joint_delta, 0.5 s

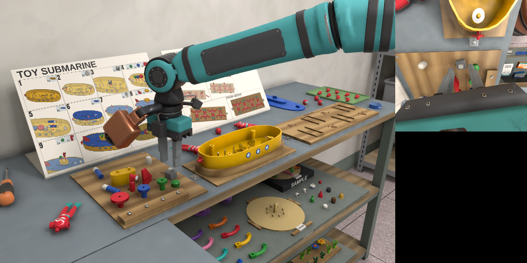R joints -9 11 97 0 71 -75, 753 105 53, 0 0 -100, -99 12 0, 34. Base. Camera 255 755 460, 50 -78 -38, -84 -54 -1

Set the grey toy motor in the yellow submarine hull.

R500507523500469500500 B500500500
